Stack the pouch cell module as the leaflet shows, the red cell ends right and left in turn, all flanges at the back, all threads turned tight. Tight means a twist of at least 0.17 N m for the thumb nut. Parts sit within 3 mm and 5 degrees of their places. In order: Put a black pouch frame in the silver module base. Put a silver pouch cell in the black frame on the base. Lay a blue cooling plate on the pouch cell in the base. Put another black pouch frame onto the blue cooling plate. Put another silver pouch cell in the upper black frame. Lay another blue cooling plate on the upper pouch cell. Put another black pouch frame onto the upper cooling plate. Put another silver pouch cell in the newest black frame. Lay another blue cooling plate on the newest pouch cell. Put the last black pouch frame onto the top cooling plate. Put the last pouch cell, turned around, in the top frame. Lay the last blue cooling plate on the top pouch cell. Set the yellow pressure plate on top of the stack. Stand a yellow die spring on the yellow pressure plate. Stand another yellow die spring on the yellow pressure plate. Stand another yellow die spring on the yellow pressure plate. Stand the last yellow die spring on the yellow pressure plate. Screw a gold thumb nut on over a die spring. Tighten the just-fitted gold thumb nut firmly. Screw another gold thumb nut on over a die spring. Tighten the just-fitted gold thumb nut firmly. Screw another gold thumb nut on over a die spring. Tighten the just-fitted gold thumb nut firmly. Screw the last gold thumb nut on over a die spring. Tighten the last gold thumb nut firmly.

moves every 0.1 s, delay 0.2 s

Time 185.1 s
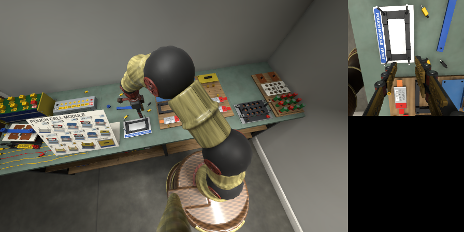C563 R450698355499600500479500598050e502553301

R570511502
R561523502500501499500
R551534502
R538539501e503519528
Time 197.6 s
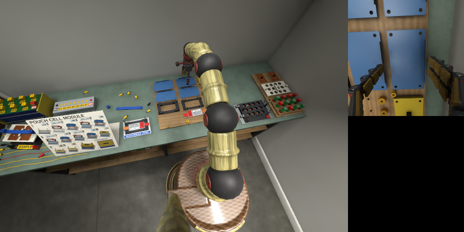C564 R524721448500600499480501598100e533603354

hold
hold
hold
hold
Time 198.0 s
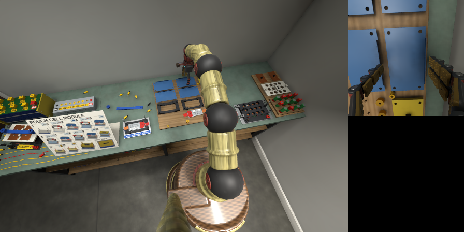C564 R524722448500600500480500598100e533604355

R500498499
hold
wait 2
R501505499
R502512499
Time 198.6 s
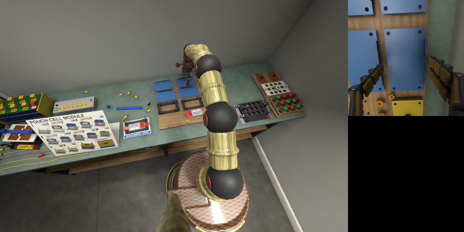C564 R524722448500600500480500598100e533604355

R502515499
R502511500
R501506499
R501502498
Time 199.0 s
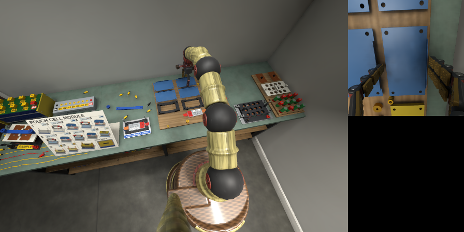C564 R524728449500600500480500598100e533608356

hold
R501498498500500500488
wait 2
R501498499
hold
